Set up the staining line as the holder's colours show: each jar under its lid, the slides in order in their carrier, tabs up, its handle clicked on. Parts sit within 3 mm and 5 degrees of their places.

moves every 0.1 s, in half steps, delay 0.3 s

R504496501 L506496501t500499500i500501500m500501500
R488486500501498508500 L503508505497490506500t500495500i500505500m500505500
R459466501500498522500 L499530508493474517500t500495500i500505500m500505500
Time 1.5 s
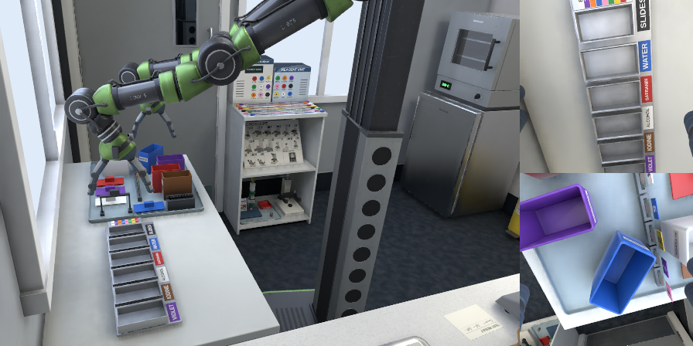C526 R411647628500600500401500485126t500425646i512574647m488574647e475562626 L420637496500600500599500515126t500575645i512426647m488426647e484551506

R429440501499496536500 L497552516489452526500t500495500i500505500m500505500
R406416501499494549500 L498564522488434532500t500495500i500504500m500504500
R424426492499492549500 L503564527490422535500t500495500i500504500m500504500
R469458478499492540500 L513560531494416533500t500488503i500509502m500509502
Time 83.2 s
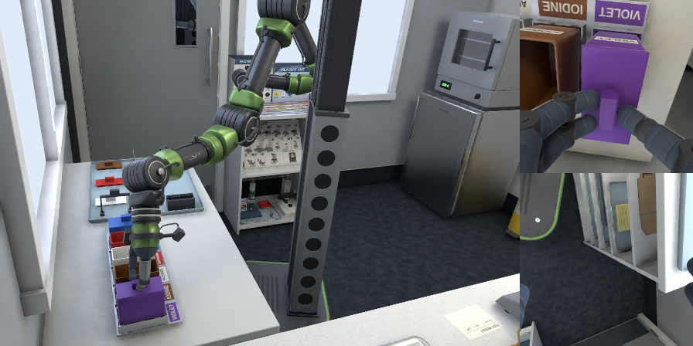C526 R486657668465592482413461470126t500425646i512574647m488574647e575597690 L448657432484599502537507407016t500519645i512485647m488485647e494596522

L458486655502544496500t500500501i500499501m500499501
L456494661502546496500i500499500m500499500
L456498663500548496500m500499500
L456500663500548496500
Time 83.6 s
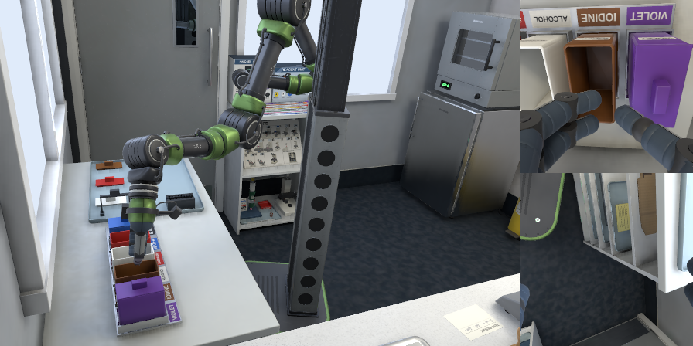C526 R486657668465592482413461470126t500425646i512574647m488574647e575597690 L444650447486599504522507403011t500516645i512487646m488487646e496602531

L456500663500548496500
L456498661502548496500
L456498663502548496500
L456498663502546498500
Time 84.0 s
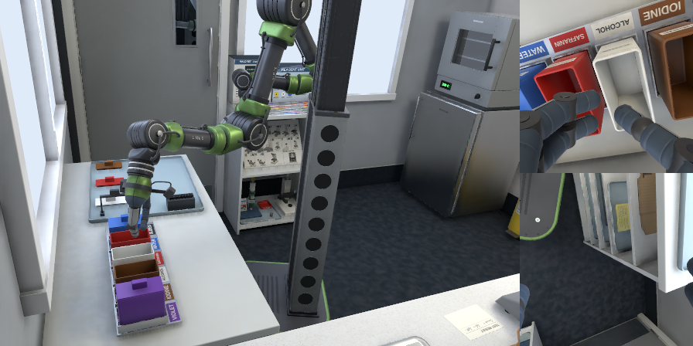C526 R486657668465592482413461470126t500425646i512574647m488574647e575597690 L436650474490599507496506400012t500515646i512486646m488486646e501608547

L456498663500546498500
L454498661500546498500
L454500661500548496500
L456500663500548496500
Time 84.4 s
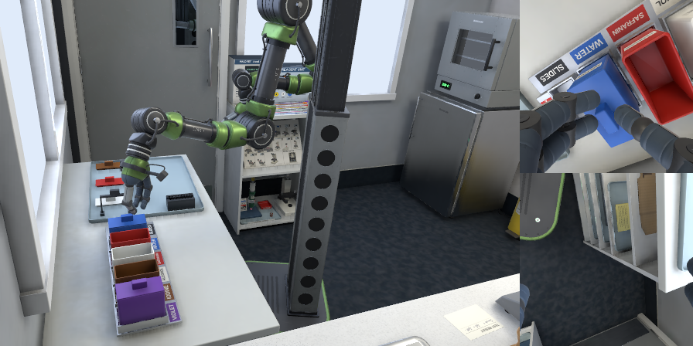C526 R486657668465592482413461470126t500425646i512574647m488574647e575597690 L429650500495599509470507405012t500515646i512486646m488486646e506611558

L456500663500548498500
L456500663500546498500
L454498663498546498500
L454498663498546498500
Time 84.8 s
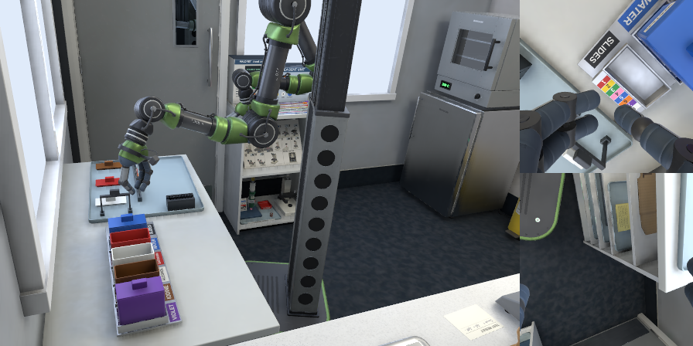C526 R486657668465592482413461470126t500425646i512574647m488574647e575597690 L421650526499600508446507416012t500515646i512486646m488486646e510612564

L454498663498546498500
L454500661500546498500
L454502661500548498500
L454512659498546498500
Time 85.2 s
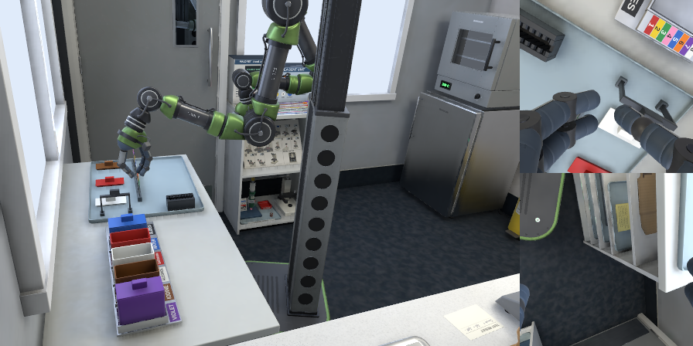C526 R486657668465592482413461470126t500425646i512574647m488574647e575597690 L414650553503600506426506433012t500515646i512486646m488486646e510613567

L458528651498544500500
L469554619498534500500
L480572582500524500500
L491560542
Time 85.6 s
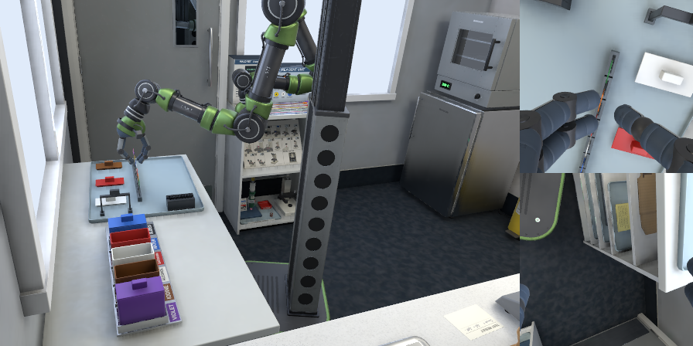C526 R486657668465592482413461470126t500425646i512574647m488574647e575597690 L406652582506600503410507457012t500515646i512486646m488486646e501611572

L496534518
hold
hold
hold
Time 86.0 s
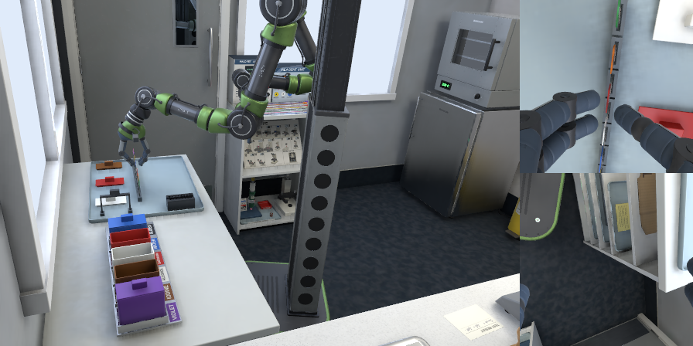C526 R486657668465592482413461470126t500425646i512574647m488574647e575597690 L403661592507600502406507466012t500515646i512486646m488486646e499610575

hold
L502516498
L504530496
L504536496
L504530498t500495500i500504500m500504500
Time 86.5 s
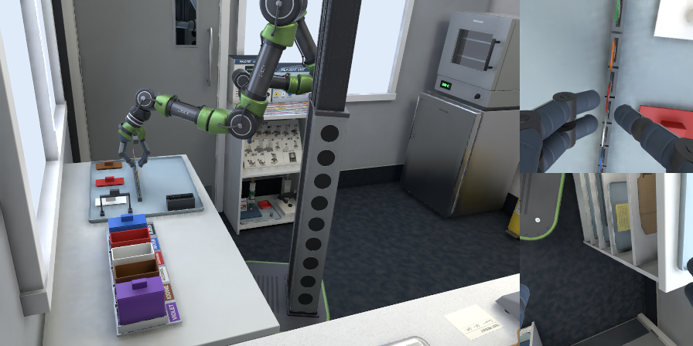C526 R486657668465592482413461470126t500425646i512574647m488574647e575597690 L403662592507600502406507466012t500515646i512486646m488486646e499610575

L502522500t500494500m500505500
L502514500t500494500i500505500
Lt500494500i500505500m500505500
Lt500495500i500505500m500505500
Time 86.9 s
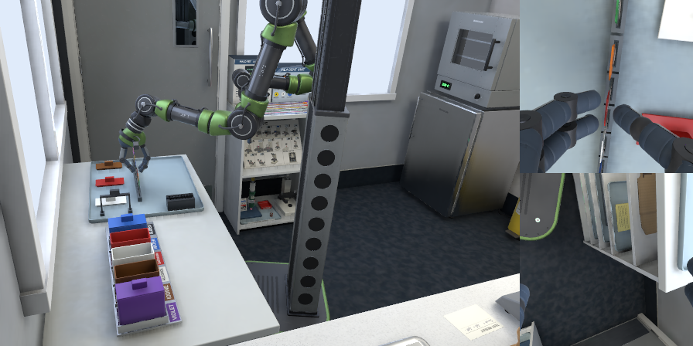C526 R486657668465592482413461470126t500425646i512574647m488574647e575597690 L403667592507600502406507466008t500513646i512488646m488488647e499610575

Li500505500m500505500
Lt500494497i500504498m500504498
Lt500488493i500508496m500508496
Lt500484490i500511494m500511494
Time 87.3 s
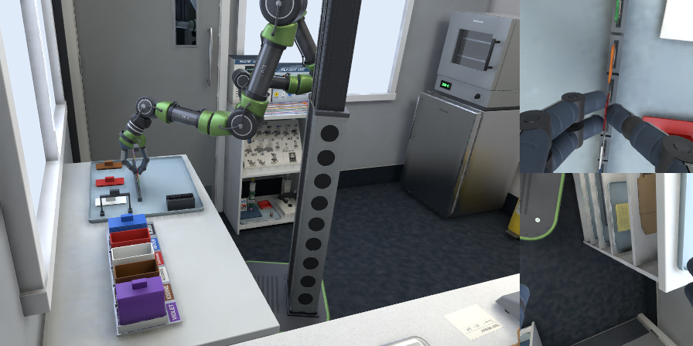C526 R486657668465592482413461470126t500425646i512574647m488574647e575597690 L403669592507600502406507466000t500508646i512492647m488492647e499610575

L502486500
L502462500t500485492i500512494m500512494
L502426500t500485493
L502388500
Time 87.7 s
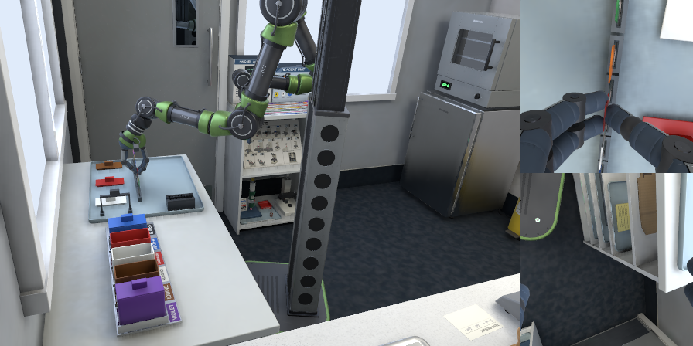C526 R486657668465592482413461470126t500425646i512574647m488574647e575597690 L403669592507600502406507466000t500506645i512493646m488493646e499610575

L518376492
L549390479496500500500
L585424462490500496500
L617458447486500496500
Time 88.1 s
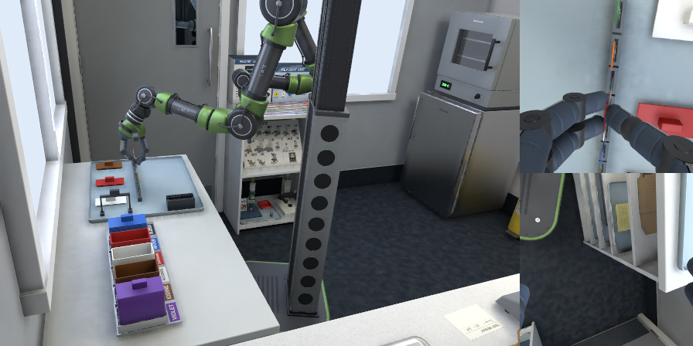C526 R486657668465592482413461470126t500425646i512574647m488574647e575597690 L403654592506600503406507466000t500506645i512493646m488493646e499610575

L640482437484500494500
L650494434484502494500
L652498432484500492500
L652498432484500492500
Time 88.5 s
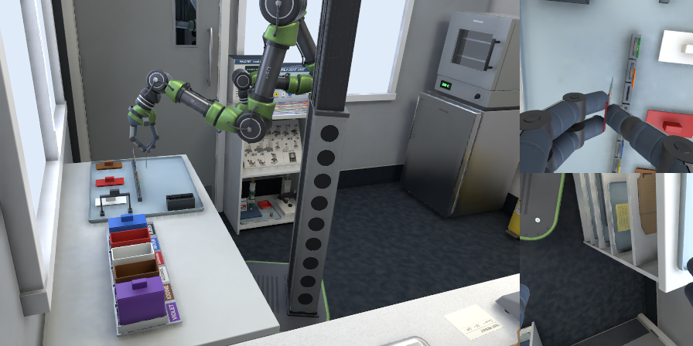C526 R486657668465592482413461470126t500425646i512574647m488574647e575597690 L416644586507600497406506466000t500506645i512493646m488493646e506612573

L642506437484500494500
L621516447486500494500
L587520462488500496500
L551516477
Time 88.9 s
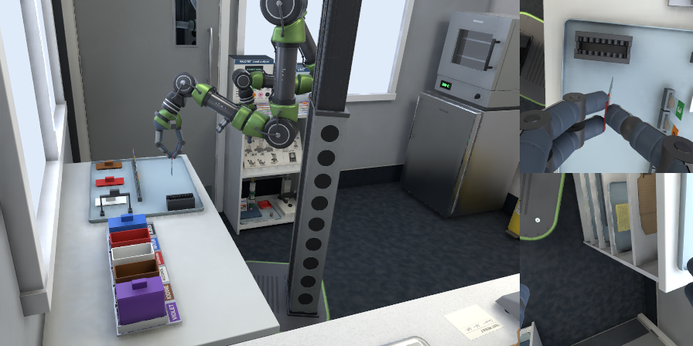C526 R486657668465592482413461470126t500425646i512574647m488574647e575597690 L441644575511599489406506466000t500506645i512493646m488493646e528613567

hold
hold
hold
hold
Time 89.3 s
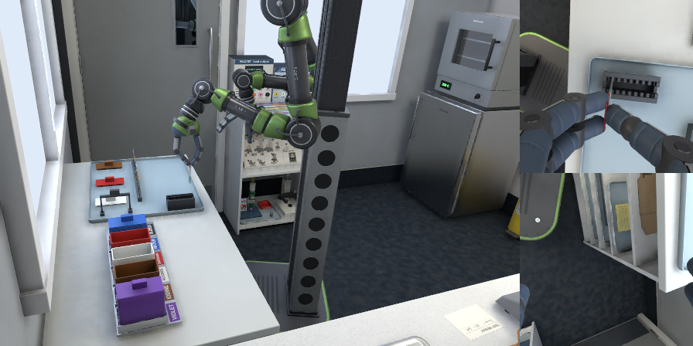C526 R486657668465592482413461470126t500425646i512574647m488574647e575597690 L455647569513598483406506465000t500506645i512493646m488493646e545610563

hold
hold
L500500500
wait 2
L494524506502500496500
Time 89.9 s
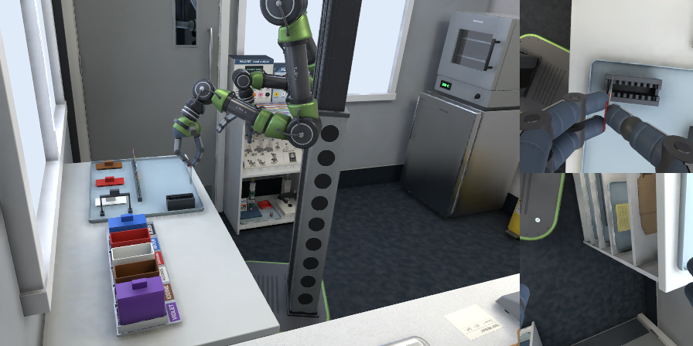C526 R486657668465592482413461470126t500425646i512574647m488574647e575597690 L455647568513598483406506465000t500506645i512493646m488493646e545610562

L492548512502498492500
L492564510502498492500
L496566506
L500552502
L502534502
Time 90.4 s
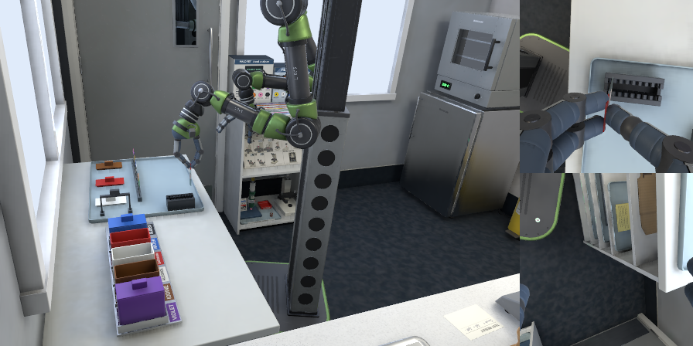C526 R486657668465592482413461470126t500425646i512574647m488574647e575597690 L454650569515598483407508465000t500506645i512493646m488493646e544610563

L500516506
L498508508504500502500
L500504498514500504500
L506504484526500509500
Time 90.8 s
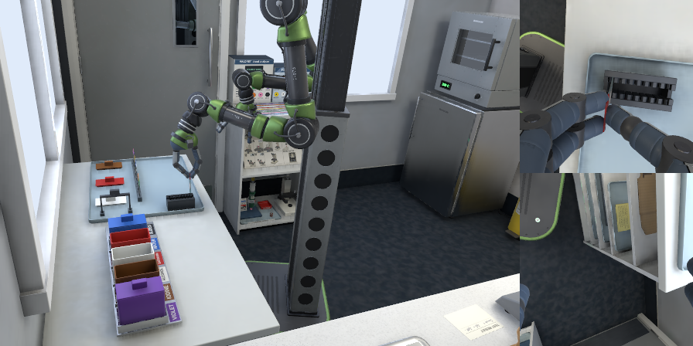C526 R486657668465592482413461470126t500425646i512574647m488574647e575597690 L454659570517597484407511465000t500506645i512493646m488493646e543611563

L509504478530500511500
L509506478528500511500
hold
L502502492
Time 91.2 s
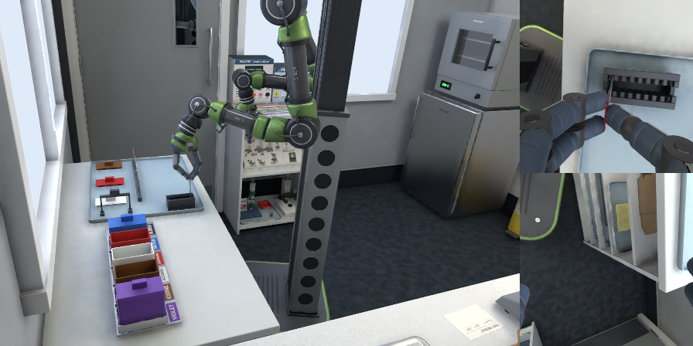C526 R486657668465592482413461470126t500425646i512574647m488574647e575597690 L454661570515598490407511465000t500506645i512493646m488493646e546610564

hold
hold
L500500500
hold
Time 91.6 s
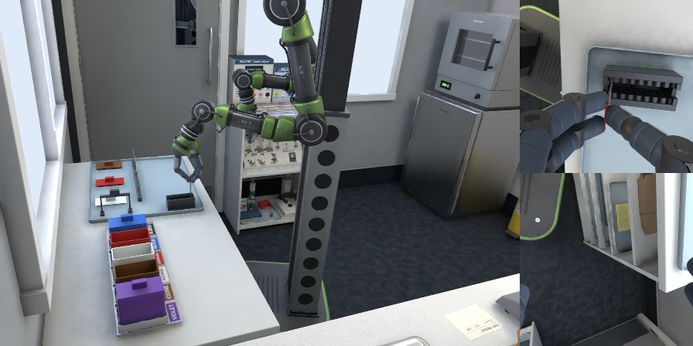C526 R486657668465592482413461470126t500425646i512574647m488574647e575597690 L455661568511599502406511467000t500506645i512493646m488493646e551609567

L502508500
L502524498502500502500
L502534496
L502538496504500502500
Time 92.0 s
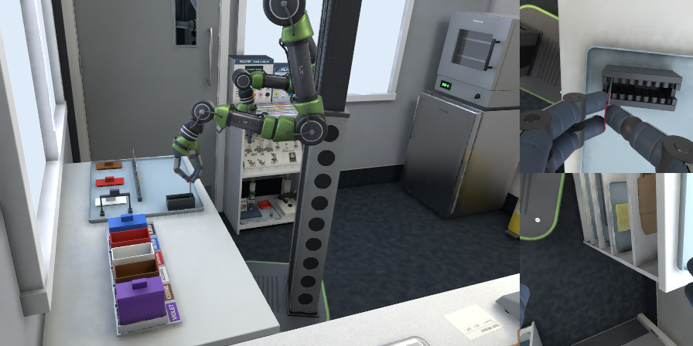C526 R486657668465592482413461470126t500425646i512574647m488574647e575597690 L455661567511599502406511467000t500506645i512493646m488493646e551609567

L500530496t500493497i500506497m500506497
L500516498t500501500i500501500m500501500
Lt500501500i500499500m500499500
Lt500502500i500498500m500497500
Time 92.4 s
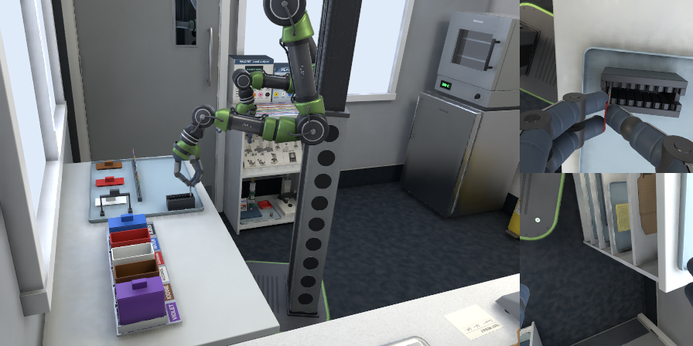C526 R486657668465592482413461470126t500425646i512574647m488574647e575597690 L455666567510599503406511467000t500506645i512493646m488493646e552608568

L500486500t500502500i500497500
L498460500
L470448503t500505500i500496500m500496500
L426452508t500505500
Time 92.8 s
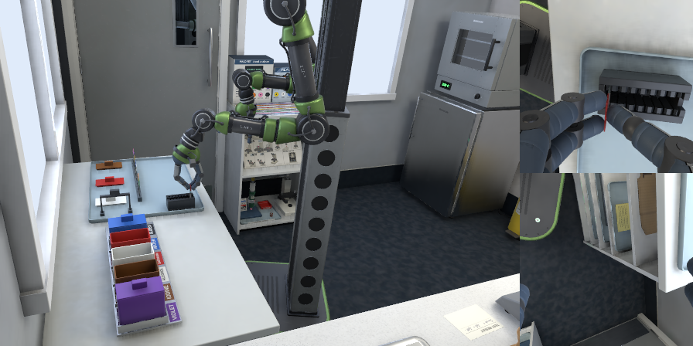C526 R486657668465592482413461470126t500425646i512574647m488574647e575597690 L455668567510599504406511467000t500508645i512491646m488492646e552608568

L384468515500500502500i500497500m500497500
L358484519498500502500
L346492518498500504500t500501500m500499500
L342496518
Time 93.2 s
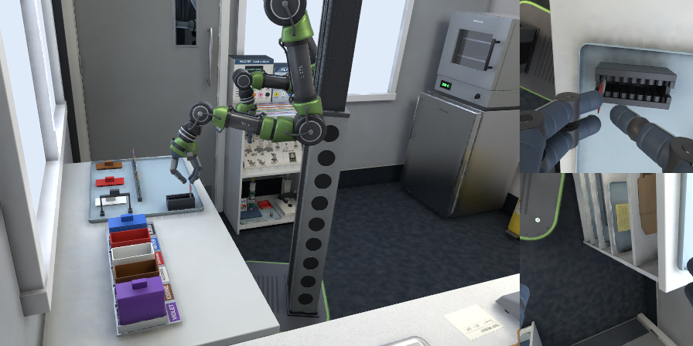C526 R486657668465592482413461470126t500425646i512574647m488574647e575597690 L451661567509599504406510467008t500513645i512488646m488488646e548610568

L356504517
L378514515500500504500
L414518512
L452514507
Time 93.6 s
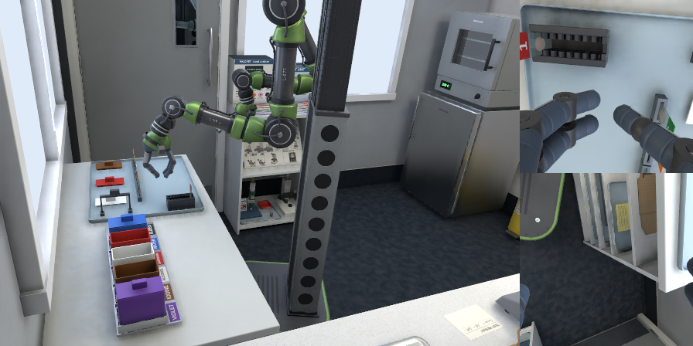C526 R486657668465592482413461470126t500425646i512574647m488574647e575597690 L427660570508600503406509467011t500515645i512486646m488487646e524613569

L480506504
hold
hold
hold
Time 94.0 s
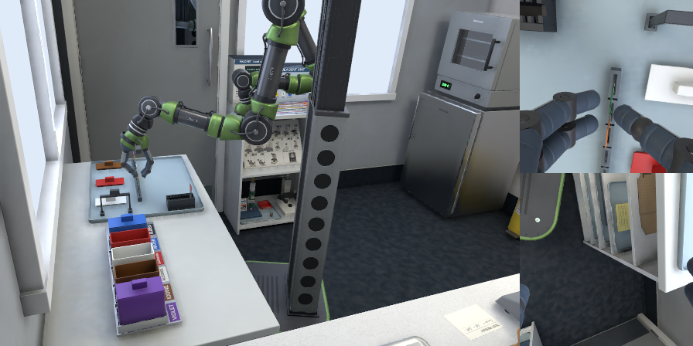C526 R486657668465592482413461470126t500425646i512574647m488574647e575597690 L410662572507600503406508467011t500515645i512486646m488486646e508612570

L504514498
L506526498498500502500
L506532498
L506528500t500496500i500504500m500503500
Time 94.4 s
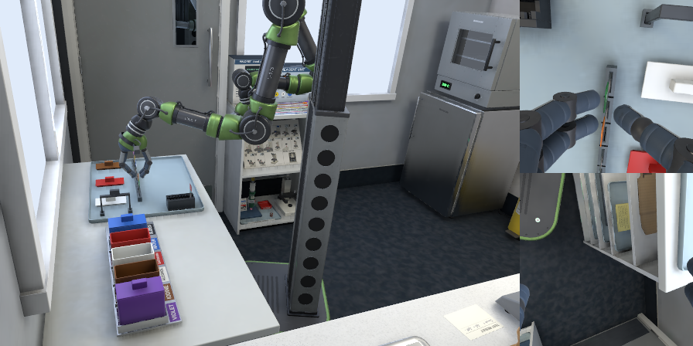C526 R486657668465592482413461470126t500425646i512574647m488574647e575597690 L409662573507600503406507467011t500515645i512486646m488486646e508612570

L504520500t500495500i500505500m500504500
L502514500t500495500m500504500
Lt500495500i500505500m500504500
Lt500495500i500505500m500504500
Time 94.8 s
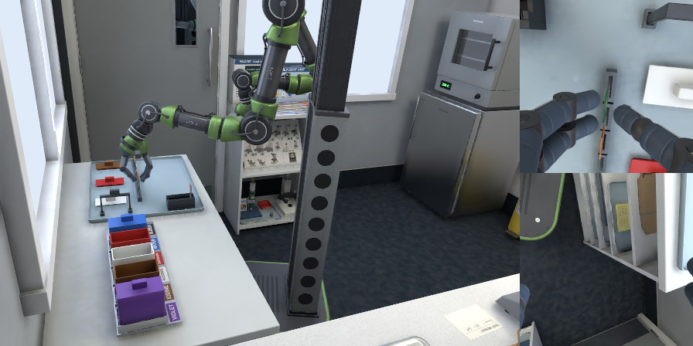C526 R486657668465592482413461470126t500425646i512574647m488574647e575597690 L410667572506600502406507467010t500514645i512487647m488487646e509612570

Lt500496500i500505500m500504500
Lt500499500i500501500m500501500
Lt500494497i500505498m500504498
Lt500488493i500509495m500508496
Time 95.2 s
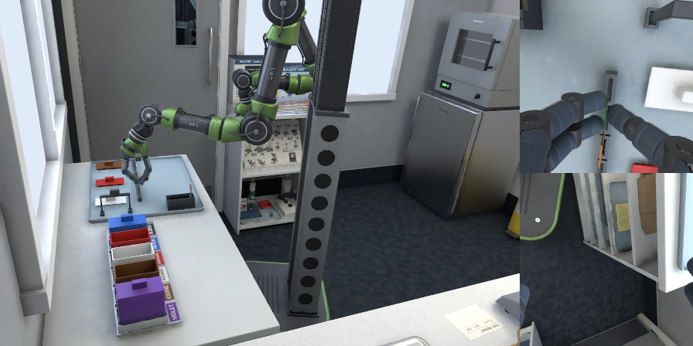C526 R486657668465592482413461470126t500425646i512574647m488574647e575597690 L410669572506600502406506467000t500508646i512492647m488491646e509612570

L502488500t500484491i500512493m500511494
L502464500i500512494m500511495
L506434500t500486493m500511495
L512404498498500500500
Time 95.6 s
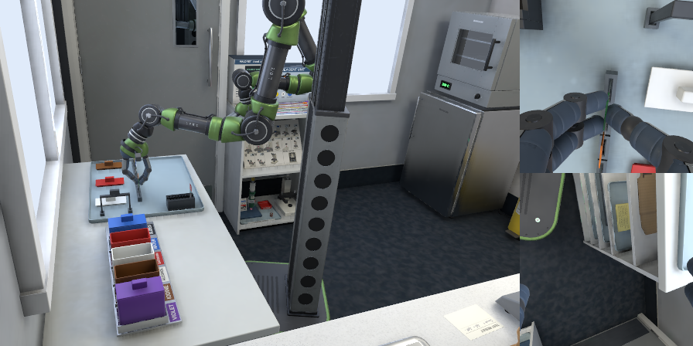C526 R486657668465592482413461470126t500425646i512574647m488574647e575597690 L410668572506600502406506467000t500506645i512493646m488493646e509612570

L532392497496500498500
L560396491492500496500
L590416488488500496500
L614442487484500494500
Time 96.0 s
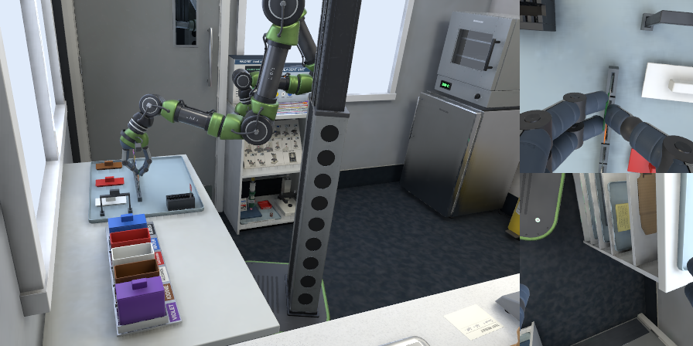C526 R486657668465592482413461470126t500425646i512574647m488574647e575597690 L411658572506600501406506467000t500506644i512493646m488493646e509612570

L630468485480500494500
L636484483480500492500
L630500483480500492500
L614514485484500494500
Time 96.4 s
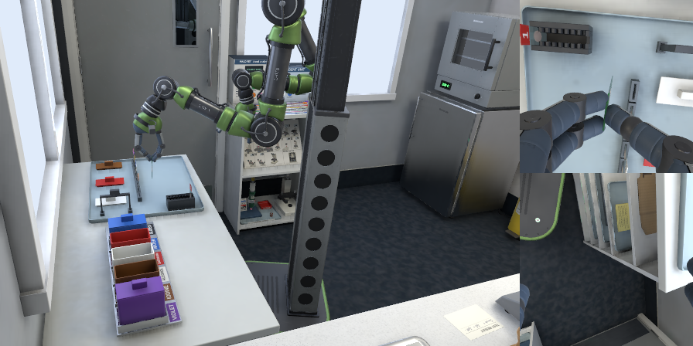C526 R486657668465592482413461470126t500425646i512574647m488574647e575597690 L425645570508600495406506466000t500506644i512493646m488493646e517613569

L586522488488500496500
L550516493
L522508497496500498500
hold
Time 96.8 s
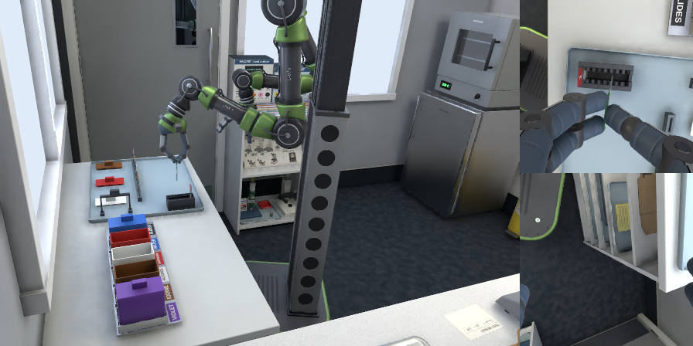C526 R486657668465592482413461470126t500425646i512574647m488574647e575597690 L445645568512598484406506466000t500506644i512493646m488493646e535612566

hold
hold
L498502508502494496500
L496508514502488494500
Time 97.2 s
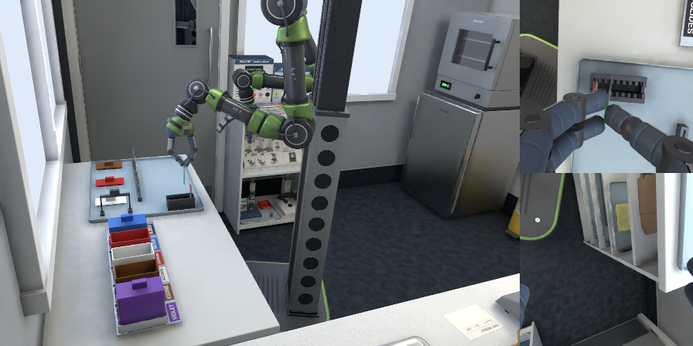C526 R486657668465592482413461470126t500425646i512574647m488574647e575597690 L450647567512598482406506466000t500506644i512493646m488493646e541611564

L496526514502488494500
L498546508
L500562502
L502564500
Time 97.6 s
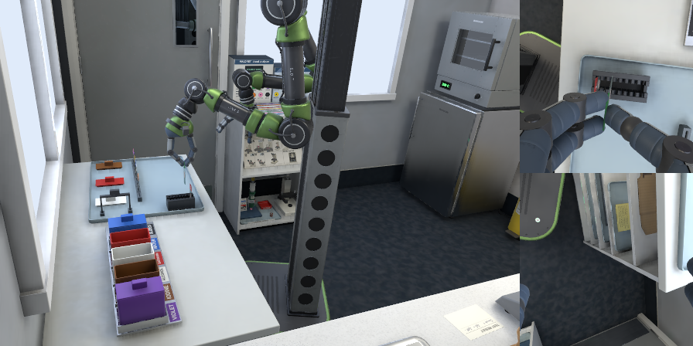C526 R486657668465592482413461470126t500425646i512574647m488574647e575597690 L449648569515597484408508462000t500506644i512493646m488493646e538612565

L502550500
L502532502
L498518506
L496508508502500502500
